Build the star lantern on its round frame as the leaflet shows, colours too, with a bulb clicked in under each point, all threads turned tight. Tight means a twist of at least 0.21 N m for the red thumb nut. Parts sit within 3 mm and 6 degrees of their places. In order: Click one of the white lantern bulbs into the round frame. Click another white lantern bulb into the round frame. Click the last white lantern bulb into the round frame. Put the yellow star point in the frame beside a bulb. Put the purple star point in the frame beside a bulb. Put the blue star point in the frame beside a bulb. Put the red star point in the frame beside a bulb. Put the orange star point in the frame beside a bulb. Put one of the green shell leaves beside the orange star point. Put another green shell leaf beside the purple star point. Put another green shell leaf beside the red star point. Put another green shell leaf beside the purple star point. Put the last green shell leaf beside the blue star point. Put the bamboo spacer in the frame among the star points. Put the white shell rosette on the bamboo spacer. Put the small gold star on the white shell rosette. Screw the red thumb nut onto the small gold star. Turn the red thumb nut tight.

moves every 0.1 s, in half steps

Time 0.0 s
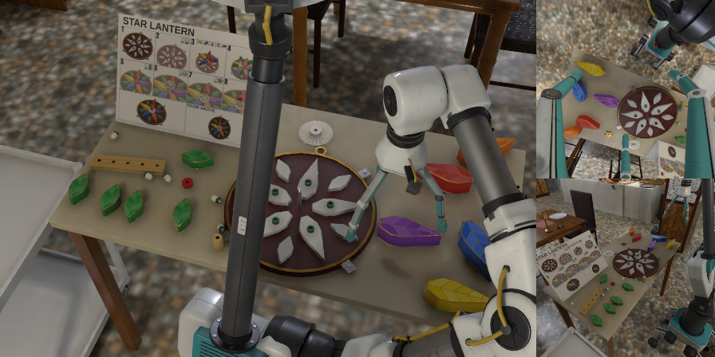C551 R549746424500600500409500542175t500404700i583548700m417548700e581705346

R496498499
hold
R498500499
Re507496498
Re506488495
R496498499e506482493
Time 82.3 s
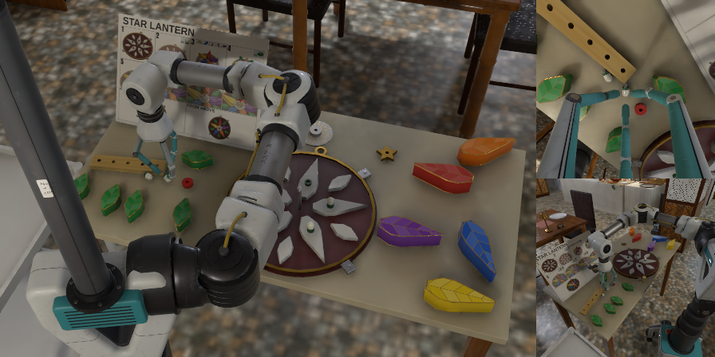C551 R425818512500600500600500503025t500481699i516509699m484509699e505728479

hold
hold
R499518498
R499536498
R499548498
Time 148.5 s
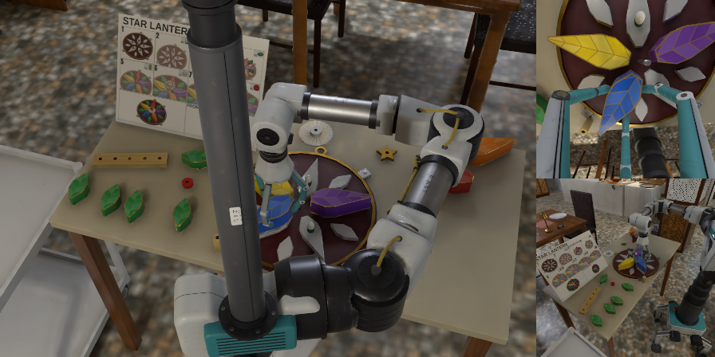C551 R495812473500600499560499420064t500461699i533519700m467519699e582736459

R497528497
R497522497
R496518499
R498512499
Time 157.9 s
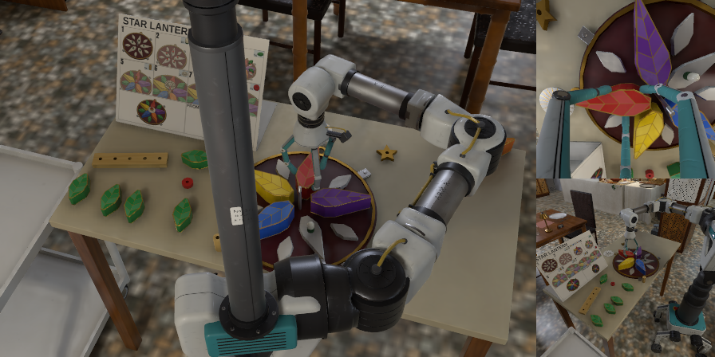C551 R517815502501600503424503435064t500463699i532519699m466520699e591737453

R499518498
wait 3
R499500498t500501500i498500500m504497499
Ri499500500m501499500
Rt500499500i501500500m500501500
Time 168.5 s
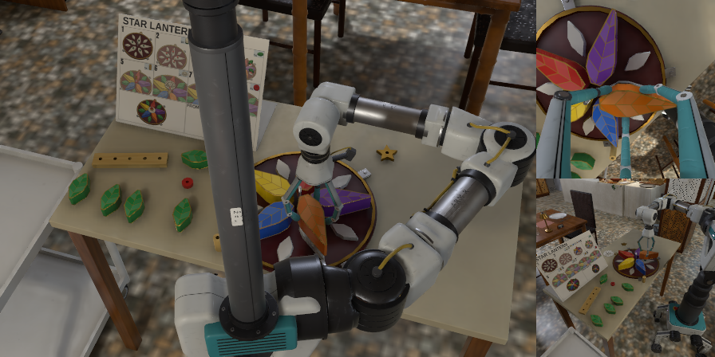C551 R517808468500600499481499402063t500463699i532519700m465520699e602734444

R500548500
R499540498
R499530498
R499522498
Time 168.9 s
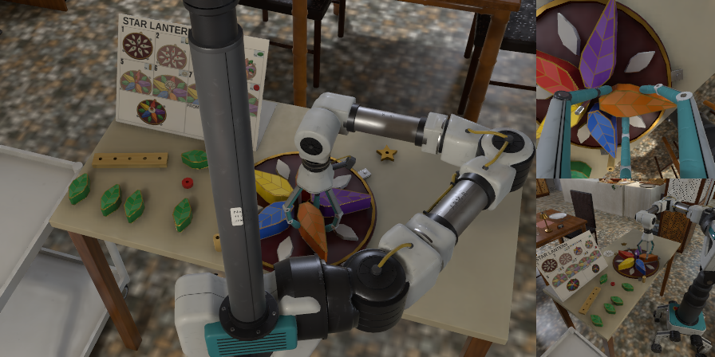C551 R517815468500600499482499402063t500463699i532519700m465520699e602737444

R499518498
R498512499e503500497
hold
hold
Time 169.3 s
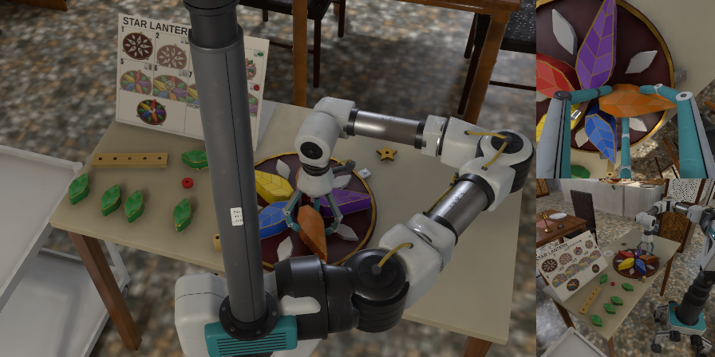C551 R517818468499600499482499402063t500463699i532519700m465520699e602737444

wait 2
Rt500501500i498500500m503498500
Rt500499500i500500501m500500501
Ri501501500m499500500
Rt500498500i501501500m499501500
Rt500498500i502501499m498501499
R499498498t500497500i503502500
Rt500497500i503502500
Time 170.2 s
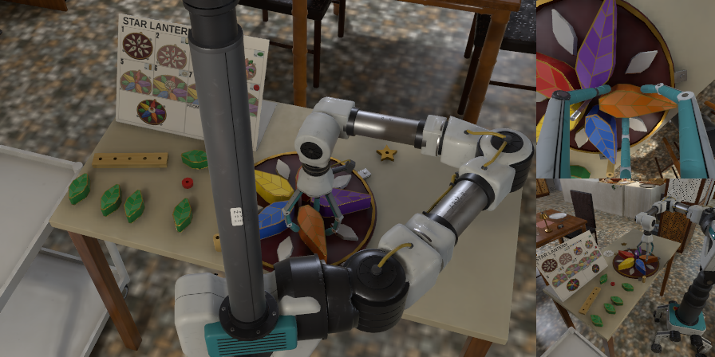C551 R517818468500600499482499402069t500460699i534521700m462522699e602737444

Ri502501500m501500500
R499480498t500498500m502499500
R499452498
R497420497t500505500i496497500m504498500
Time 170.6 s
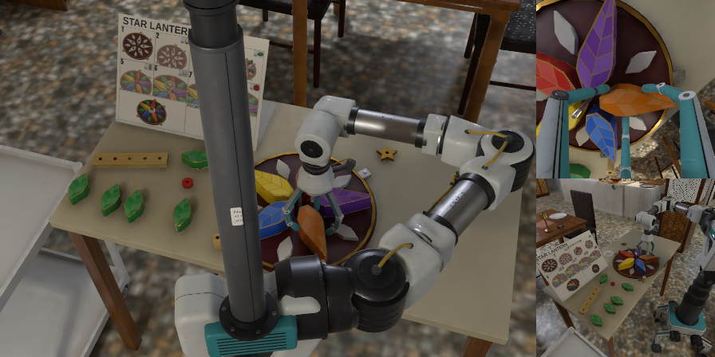C551 R517817468499600499482499402071t500459699i536522700m463521699e602736444

R497400497t500505500m504498500
R486394504500492500500t500505500i496497500m504498500
R470400518500478500500i497498500m504497500
R442426541500454500500t500508499i490494498m510494499e447466545
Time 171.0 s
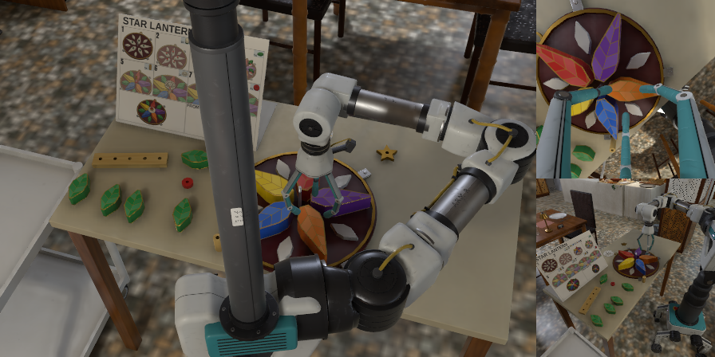C551 R516799469499600499486499401060t500464699i531518700m468519699e601730445

R412466563500430500500t500501500i499499500m501499500
R390504580500412500500m499501500
R379524589502404501500
R377532590502402501500
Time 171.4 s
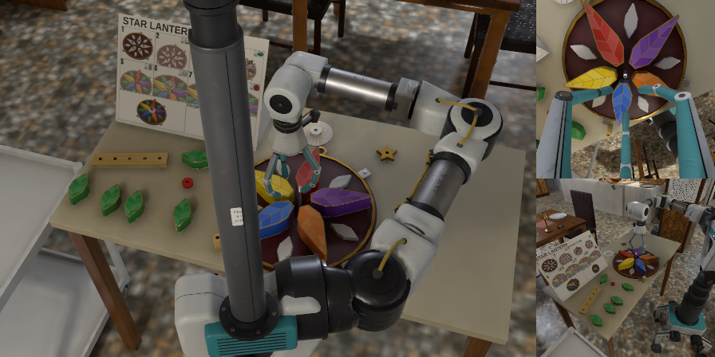C551 R500797481500600498529498404056t500465699i530517700m470517699e585729457

R375532590502400501500
R377532590504400501500
R377532590503400503500
R377532590503400503500
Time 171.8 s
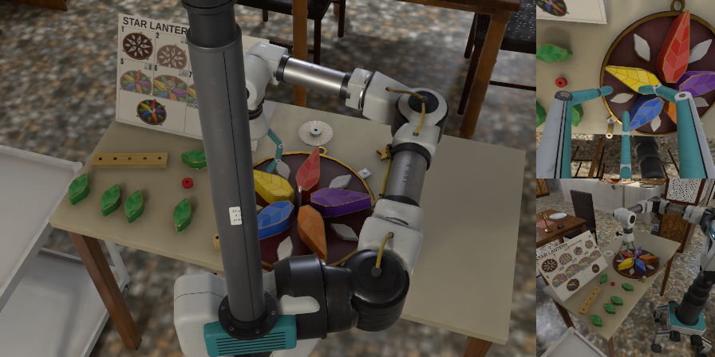C551 R480802497500600498576498435056t500465699i530517700m470518699e563732467

R377532590503400503500
R376532592504398501500
R377532590504398501500
R379532589504402501500
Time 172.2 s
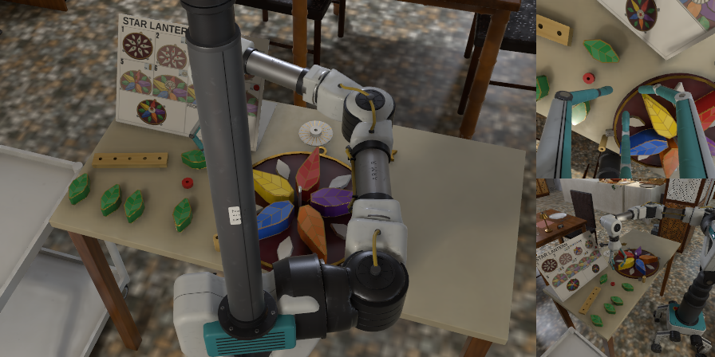C551 R460808512500600498599499487057t500465699i530517700m470518699e539735472

R385530584504408501500
R408532569504426501500
R441534543504450501500
R473532521504474501500
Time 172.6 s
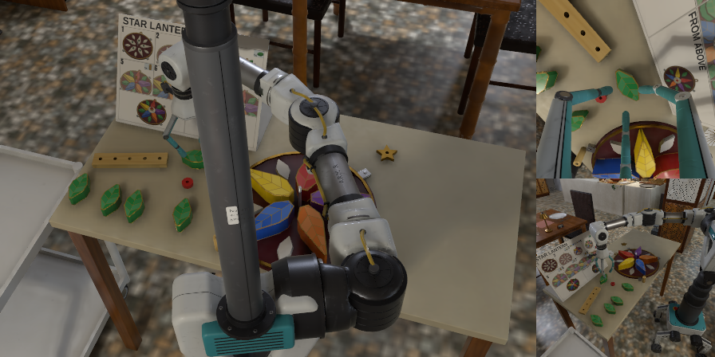C551 R444814524501600499595500531057t500465699i530517700m470518699e514738470

hold
hold
hold
R499498498
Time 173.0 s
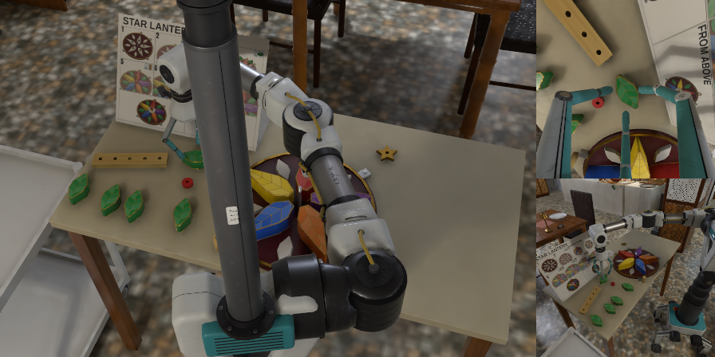C551 R443816526500600500593500536057t500465699i530517700m470518699e513739470

R499498498500500500500
hold
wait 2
R499516498
R496532499
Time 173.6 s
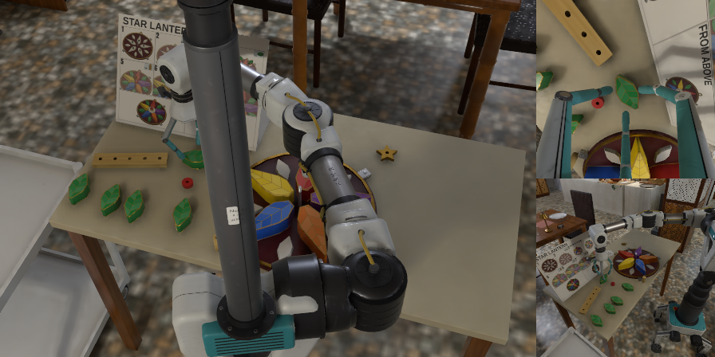C551 R443817526500600500593500536057t500465699i530517700m470518699e513739470

R498540499
R496536499
R499520498
hold
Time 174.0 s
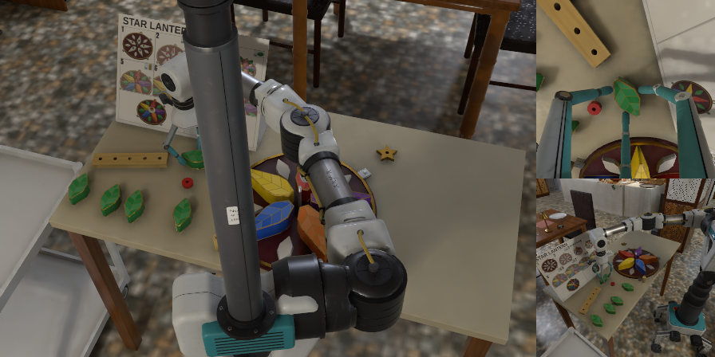C551 R443823526500600500593500536057t500465699i530517700m470518699e512743469

R499502498
Rt500503500i497499500m502499501
Rt500505500i495497500m503498501
Rt500505500m504497500
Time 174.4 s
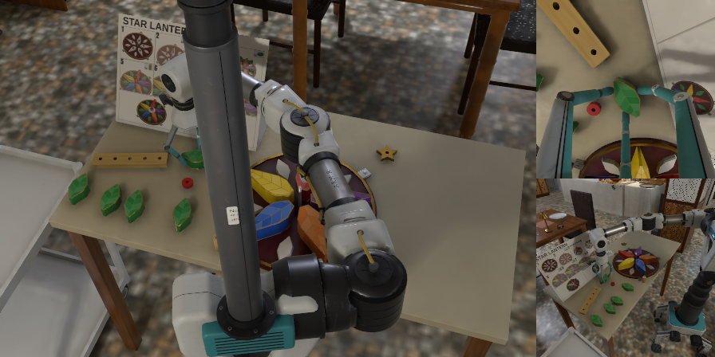C551 R443823526500600500593500536052t500468699i528516700m472517700e512743469

Rt500505500i495497500m505497500
Rt500501500i499500500m505497500
Rt500502499i497498499m503498499
Rt500504499i493496498m505497498
Rm504498498
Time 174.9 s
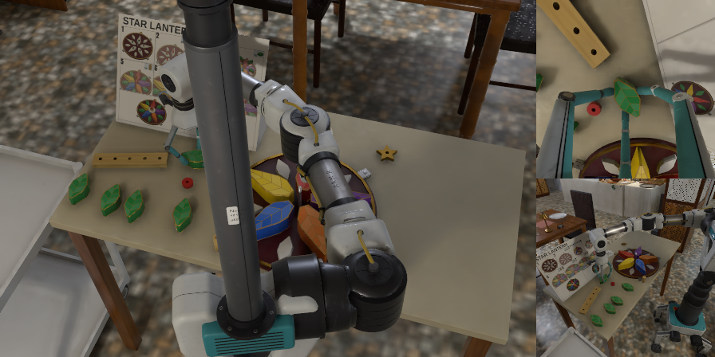C551 R443823526500600500593500536046t500471699i526515700m474514700e512743469

hold
Rm505499499
Ri494496498
hold
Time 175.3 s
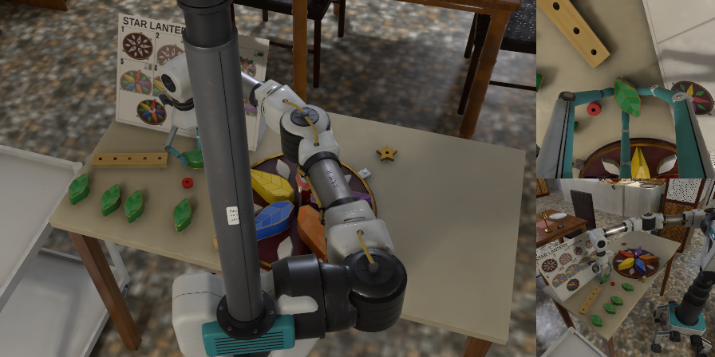C551 R443823526500600500593500536045t500471699i526515699m475514699e512743469

hold
R505474489500504500500
R516450475500514500500
R540436445500536500500
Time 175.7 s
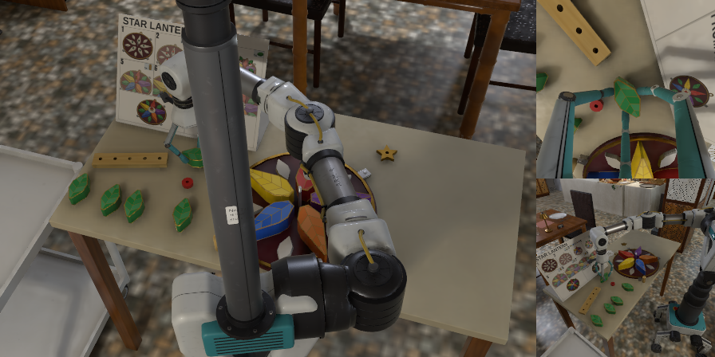C551 R444819524500600500595500532046t500471699i526515699m475514699e514741470

R566438413500558500500
R585446392500574500500
R595448380498582499500
R595448378498584499500e635470495
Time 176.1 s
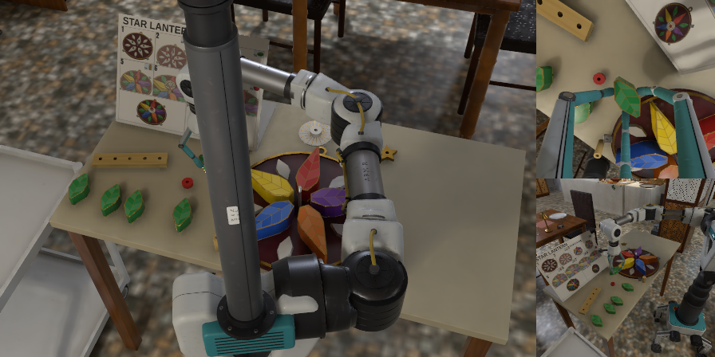C551 R457810507499600501600501492046t500471699i526515699m475514699e537736472

R596450376498586499500
R595450378499586498500
R596450376497584497500
R595448378496584499500i494496499m505500499
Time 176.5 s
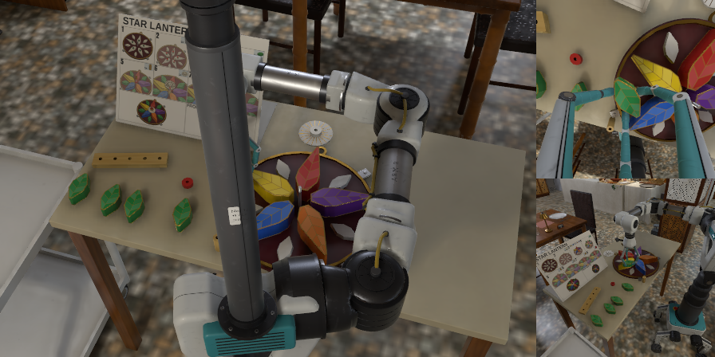C551 R473802488500600501585501447046t500471699i526515699m475514699e558731469

R593448378498584499500
R593448378498584499500
R593452380499584498500
R589470385496582499500e594478451
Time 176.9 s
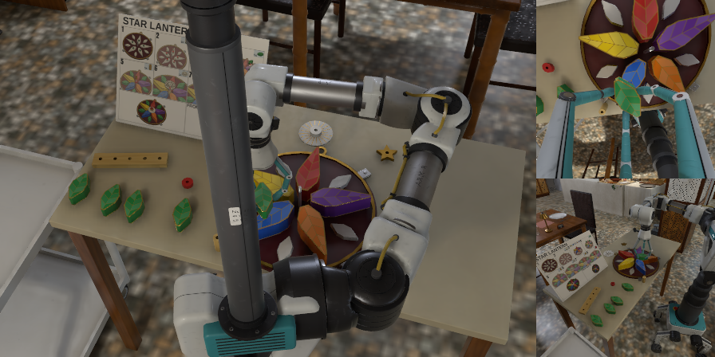C551 R489794468500600501551501414046t500472699i527515700m475515699e575727463

R582494395498574499500e583490452
R558534424498554499500
R533574453499532498500
R512600481
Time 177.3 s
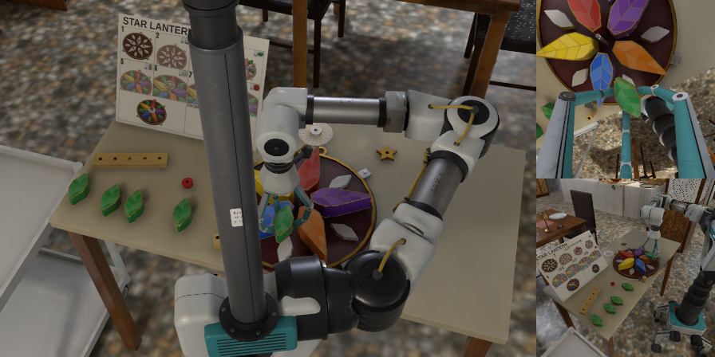C551 R498798456500600501524501403046t500472699i527515700m475515699e586728457

R502606492
R499590496498502499500i493497499m503498500
R499566496
R499538498
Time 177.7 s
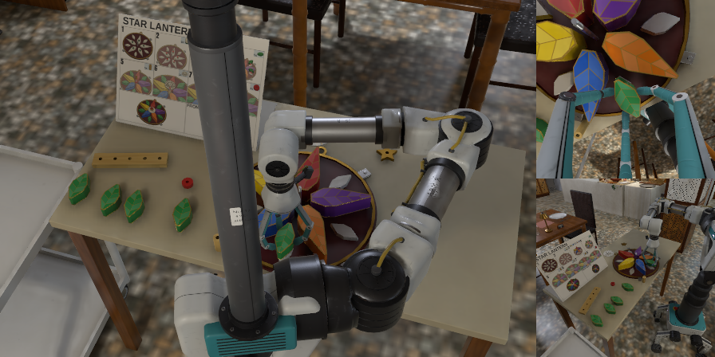C551 R499815455501600500522499402046t500472699i526515700m474515700e586736457

hold
hold
hold
Ri494496498m505500499
hold
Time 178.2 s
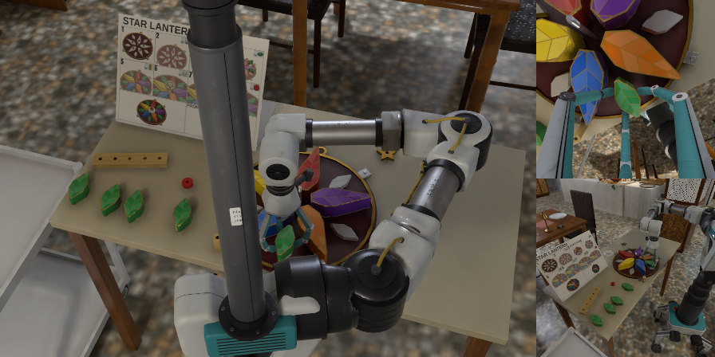C551 R499817455501600500522500402046t500472699i526515700m474515700e586738457

hold
R498504499499500502500
R498510499499500504500
R499516498
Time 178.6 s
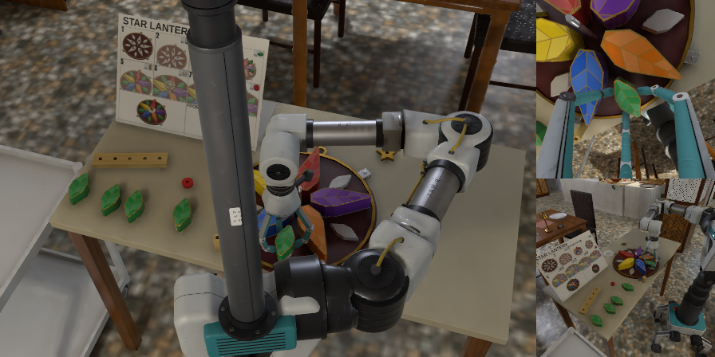C551 R499817456500600499522499402046t500472699i526515699m475515700e587738456

R499518498
R499518498
R499518498
R499512498
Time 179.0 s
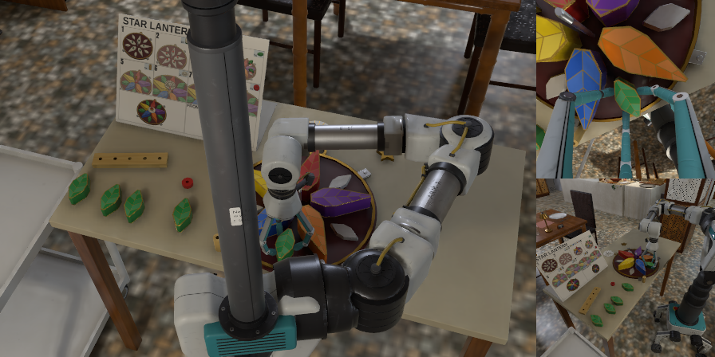C551 R499821455499600499522499402046t500472699i526515699m475515700e587740456

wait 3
Rt500501500i497498500m502499500
Rt500501500i500500501m500500501
Rt500499500i501500500m499501500
Rt500498500i501501500m499501500
Rt500497500i502501499m498501499
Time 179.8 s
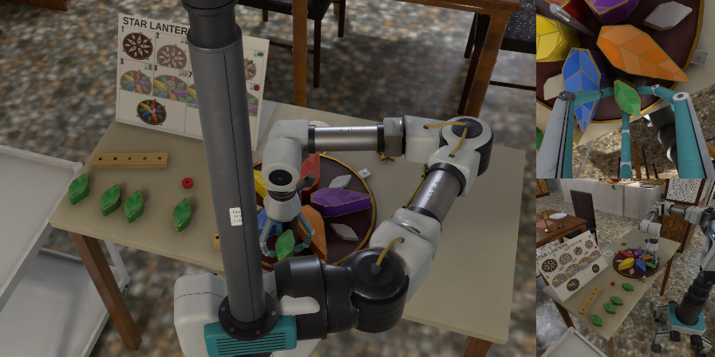C551 R499822455499600499522499402049t500470699i527516700m474516700e587741456

Rt500497500i502501500m497502500
Rt500497500i501501500
Rm499501500
R498482499
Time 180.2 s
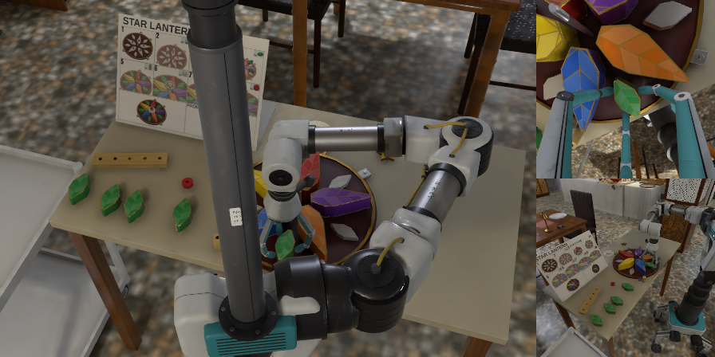C551 R499822455499600499522499402053t500469699i529517700m471517700e588741456

R498450499t500497500e507470496
R494418500500496500500t500496500i501500500m499501500
R490396499500492500500t500498500
R466408509500468500500m499500500
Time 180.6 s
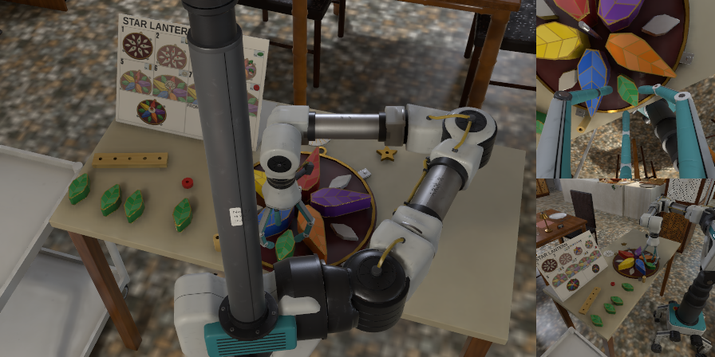C551 R498811456499600499524500403056t500465699i529517700m471518700e587735456

R434440524500436500500
R403480538501404498500
R384506545501386498500e390504555
R377520547502380501500e385510549
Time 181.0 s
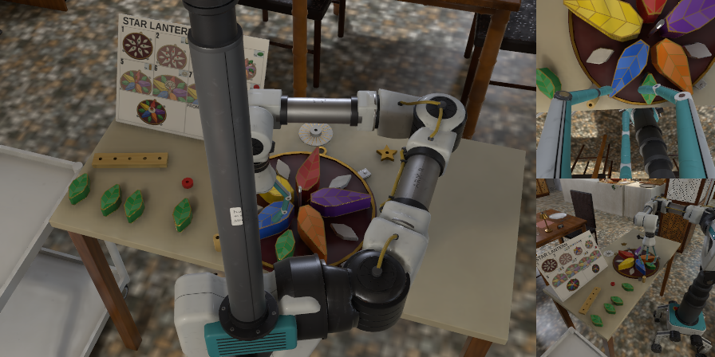C551 R486805461500600499563499422057t500465699i530517700m470518700e574732463

R377524547502376501500e387512541
R377526547504376501500e390516534
R377526547504376501500e388518527
R377528547501376502500e387518520
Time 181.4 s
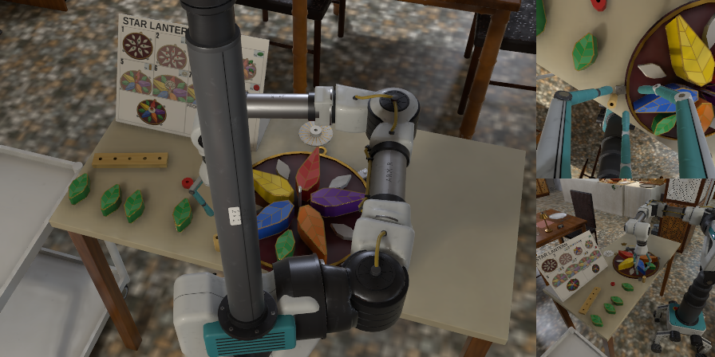C551 R463810470500600499600500490057t500465699i530517700m470518700e554734470

R377528547501376502500
R382526546502378501500
R386524545502382501500
R401520537502398501500
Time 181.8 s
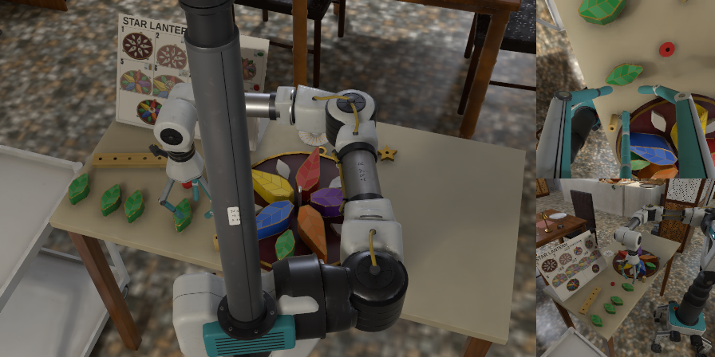C551 R444814478501600499583500555057t500465699i530517700m470518700e534736472

R425516528502422501500
R453510517501450502500
R477504508
hold
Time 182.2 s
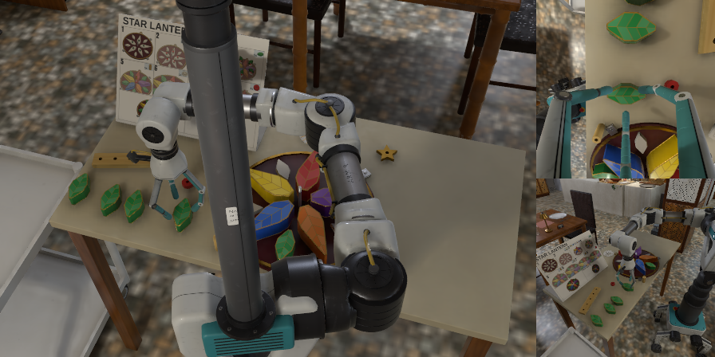C551 R436816482501600499565500576057t500465699i530517700m470518700e524738472

R496498499
R498496499502500501500
hold
R499498498
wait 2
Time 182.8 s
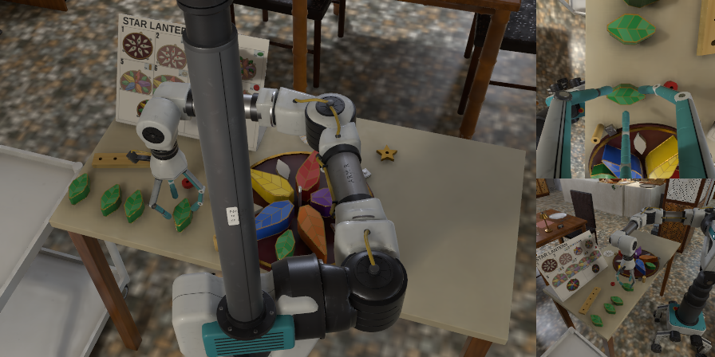C551 R436816482500600500564500577057t500465699i530517700m470518700e524738472

hold
R499516498
R499532498
R499540498
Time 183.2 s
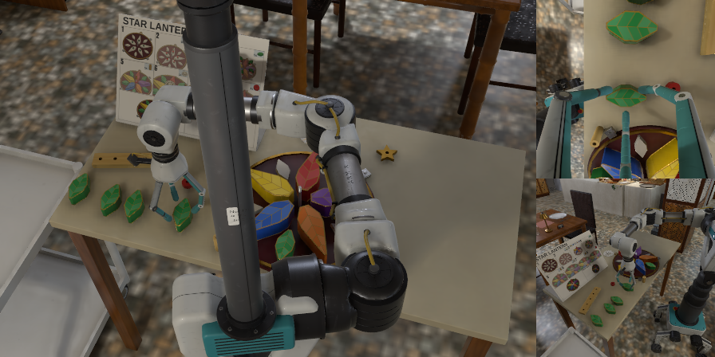C551 R436819482500600500564500577057t500465699i530517700m470518700e524739472

R499536498
R499524498
hold
hold
